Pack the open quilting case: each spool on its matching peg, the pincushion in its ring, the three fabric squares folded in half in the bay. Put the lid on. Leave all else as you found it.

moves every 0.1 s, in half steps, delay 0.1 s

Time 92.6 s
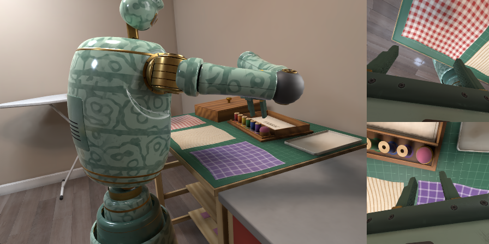C516 R571565497516598513561500421045e568525420 L461553601501600500559500419110e391519602

R499500497
hold
B500500499
B501500490
B502500473
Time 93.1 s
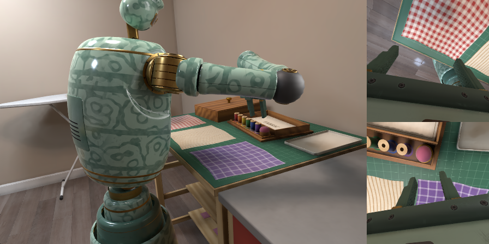C516 R571565496516598513561500421045e567525418 L462553601501600500558500419110e392519603

B503500455
B505500443
B505500438
B505500441
B504500450
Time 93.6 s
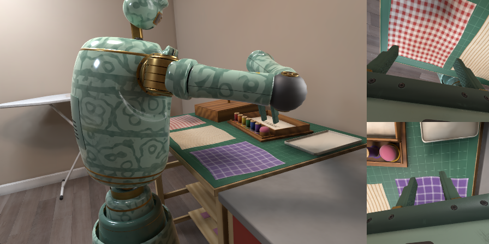C516 R576565470518598509544500410045e557525395 L490553594501600500541500409110e422519610

B503500466
R499498502 B501499485
hold
hold
hold
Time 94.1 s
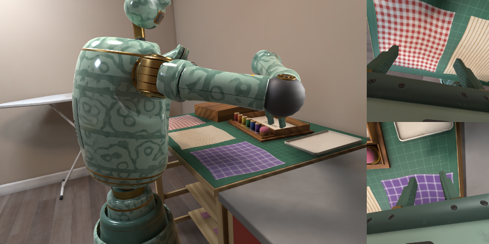C516 R577565462519598508539500408045e553525388 L498553591501600500535500407110e431519610

hold
R495500496500496500500 L502502488500506500500
R491500495499490502500 L506504474500512500495
R488502491497484501500 L511506461500516500500
R485504488497480501500 L514508452500520500489
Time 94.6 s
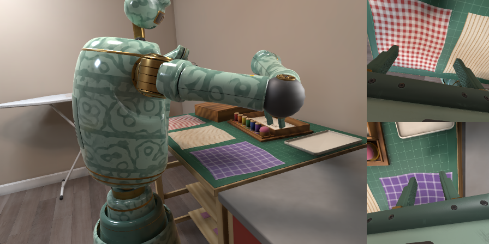C516 R576565461518598509545500411045e553525387 L499554586501600500529500404105e434521610

R482504485497476501500 L519510441500526500500
R479506483497472503500 L521514431500532500495
R477506482495470502500 L523514425500534500500e564514495
R478506481495468502500 L523514423498536499495e565506493
R476506480495468502500 L524514421498536499500
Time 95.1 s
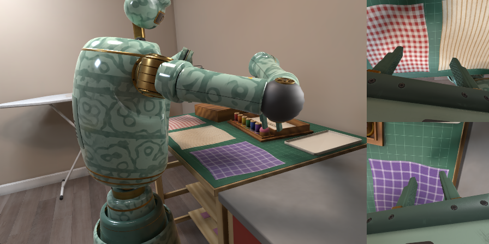C516 R570567456514599509566497425045e550526382 L505557568501600500501500400089e450525609

R476506480495468502500 L524514421500536500494
R476506480495468502500 L524514421500536500500e576512480
R476506480496468505500 L522514421498536499495e576504476
R476506480497470503500 L522514423498534499500
R478506481495470502500 L523514423498534499494
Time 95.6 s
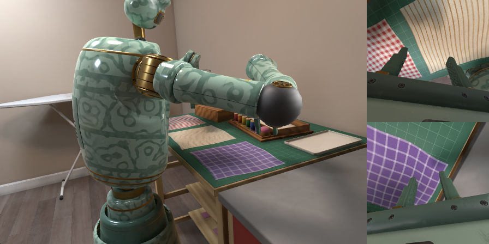C516 R564568451510599509585497447045e547527377 L511562548500600500469500405078e470528604

R476506480495468502500 L524514421500536500500
R476506480495468502500 L524516421500536500495
R476506480495468502500 L524516421498536499500
R478506481495468502500 L522514421498536499494
R478506481497468503500 L523514423498534499500
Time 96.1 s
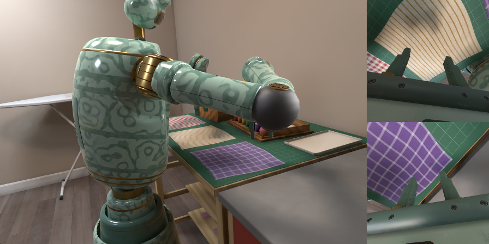C516 R558570446506600507597496474045e543527372 L518566527500600500439500420061e490532590

R476506480497470503497 L523514423498534499495
R476506480495468502500 L523516423498536499500
R478504481495468502500 L523516423501536498494
R478506481495468502500 L524514421501536498500
R476506480495470502500 L522514423498534499496
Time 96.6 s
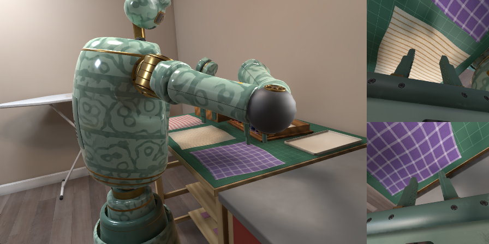C516 R552572441502600504600497504042e540527368 L525570507500600501417501444050e503536572

R478504481495472502500 L521514429498532499500
R481504484497474503500 L521512435498530499497
R484504487497476503500 L517510445498526499500e520504450
R485504488497480501500 L514508454498520499500e515496461
R490502492497488501500 L510504469501514498500
